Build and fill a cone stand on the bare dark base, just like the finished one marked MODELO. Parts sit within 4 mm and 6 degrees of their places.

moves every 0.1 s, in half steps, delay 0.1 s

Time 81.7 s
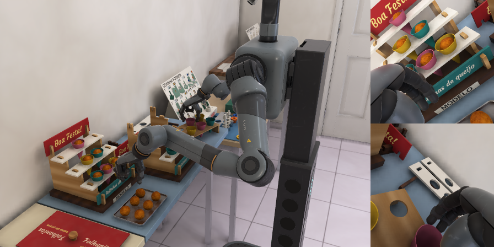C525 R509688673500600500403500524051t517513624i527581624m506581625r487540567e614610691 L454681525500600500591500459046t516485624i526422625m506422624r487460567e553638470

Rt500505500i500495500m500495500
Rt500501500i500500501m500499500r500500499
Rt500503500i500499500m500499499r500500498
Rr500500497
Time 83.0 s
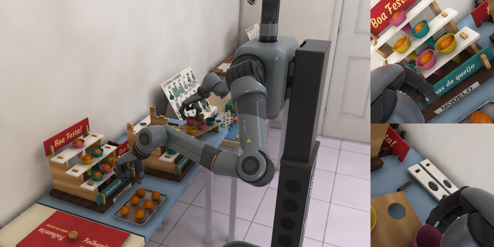C525 R509684673500600500403500524043t517517623i526577624m506576624r487541561e615607692 L454681525500600500591500459046t516485624i526422625m506422624r487460567e553638470

R497458497
R493460492
R481456481
R466452463e467502509
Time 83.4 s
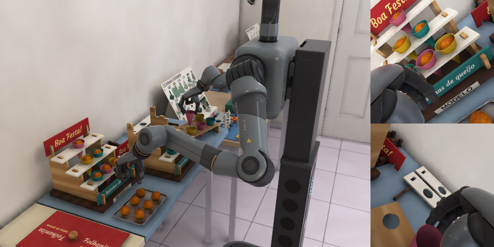C525 R507675671500600500403500524043t517517623i526577624m506576624r487541561e613603693 L454681525500600500591500459046t516485624i526422625m506422624r487460567e553638470

R458448445
R456444433499502498500
R459444423
R463446418500502500500
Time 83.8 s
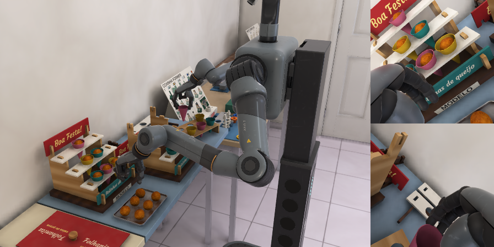C525 R498663657501600500403501525043t517517623i526577624m506576624r487541561e601609694 L454681525500600500591500459046t516485624i526422625m506422624r487460567e553638470

R470450413
R475456409500502500500
R479462408
R484466404e412530473
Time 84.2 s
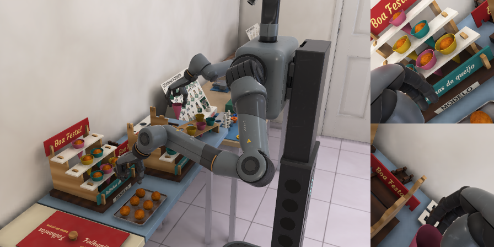C525 R492654638500600500404500527043t517517623i526577624m506576624r487541561e584618691 L454681525500600500591500459046t516485624i526422625m506422624r487460567e553638470

R491472400500502500500e410526465
R496480398e411526457
R500492396e417528450
R505504399
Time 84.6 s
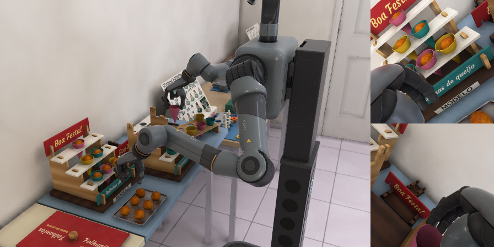C525 R491649616500600500404500528043t517517623i526577624m506576624r487541561e565623682 L454681525500600500591500459046t516485624i526422625m506422624r487460567e553638470

R509520404500502500500
R513538415
R513550434
R511554458
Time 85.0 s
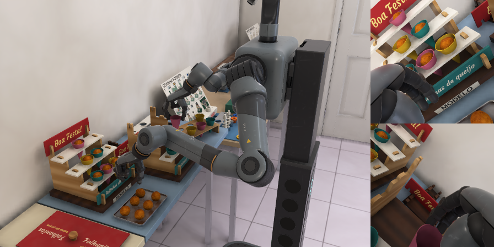C525 R493657597500600501404500529043t517517623i526577624m506576624r487541561e555630670 L454681525500600500591500459046t516485624i526422625m506422624r487460567e553638470

R505548479e500512487
R503538490e503506497
R501524497
hold
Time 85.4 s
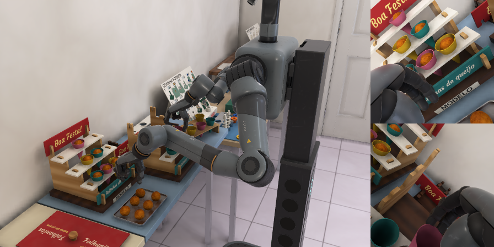C525 R494665594500600500404500528043t517517623i526577624m506576624r487541561e556632668 L454681525500600500591500459046t516485624i526422625m506422624r487460567e553638470

R501502502500502500500
hold
hold
R500512500
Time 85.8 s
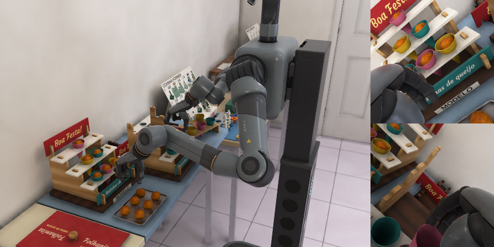C525 R494665594500600500404500529043t517517623i526577624m506576624r487541561e556632668 L454681525500600500591500459046t516485624i526422625m506422624r487460567e553638470

R500526500503500501500
R502540499505500502500
R502548499
R500548500
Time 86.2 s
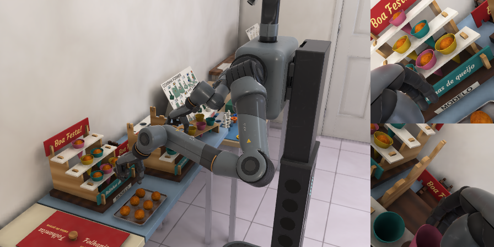C525 R494673594499600503404498529043t517517623i526577624m506576624r487541561e557634668 L454681525500600500591500459046t516485624i526422625m506422624r487460567e553638470

R500542500e506504500
R502532499
R500520500t500503500i500499500m500498500
R500510500t500501500m500499500
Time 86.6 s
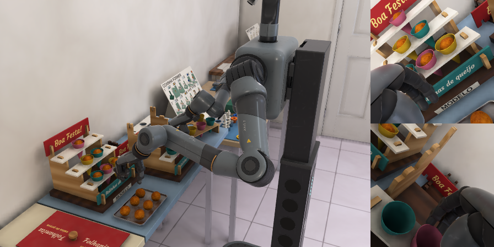C525 R494680594499600503404498529043t517517623i526577624m506576624r487541561e559635668 L454681525500600500591500459046t516485624i526422625m506422624r487460567e553638470

Rt500499500i500501500m500501500
Rt500499500i500502500
Rt500498500i500502500m500502500
Rt500497500i500503500m500503500
